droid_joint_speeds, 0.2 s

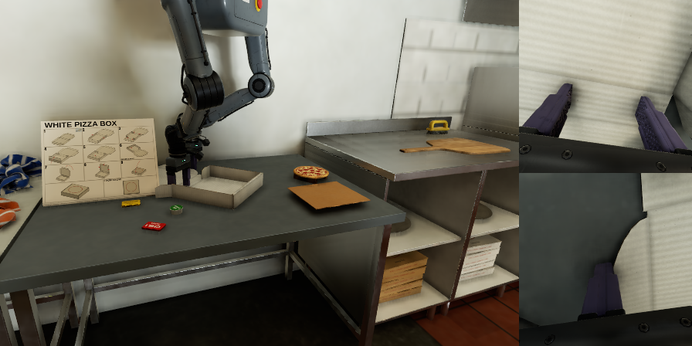R joints -18 -1 -11 85 11 -66 -1, 278 -182 14, 0 0 -100, 0 100 0, 0. L joints -22 3 -39 85 26 -63 15, 182 53 15, 0 0 -100, -1 100 0, 80. Torso joints 681. Base. Camera -546 1014 461, 36 -88 -31, -92 -38 2

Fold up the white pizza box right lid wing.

[-0.02, 0.03, -0.18, 0.16, 0.15, -0.14, 0.03, 0.99, -0.01, 0.01, 0.01, 0.01, 0.00, 0.00, 0.00, 0.15, 0.000, 0.000, 0.000, 0.00]
